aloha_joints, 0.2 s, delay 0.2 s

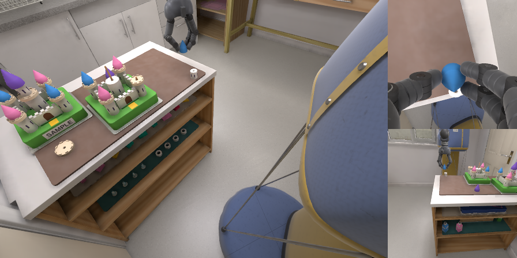R joints 106 55 -119 117 -72 1 -85, 656 -355 934, 1 0 -100, -58 -81 -1, 23, tips 0 -25 176, 15 20 178, -15 22 177. Torso joints 738. Camera 250 279 1305, 32 -52 -79, -89 -45 -6
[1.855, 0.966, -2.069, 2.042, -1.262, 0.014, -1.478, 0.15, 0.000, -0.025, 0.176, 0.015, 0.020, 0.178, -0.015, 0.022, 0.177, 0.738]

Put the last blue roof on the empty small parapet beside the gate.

[1.931, 0.806, -2.072, 2.051, -1.254, 0.106, -1.319, 0.05, 0.000, -0.017, 0.174, 0.015, 0.014, 0.176, -0.015, 0.015, 0.175, 0.737]
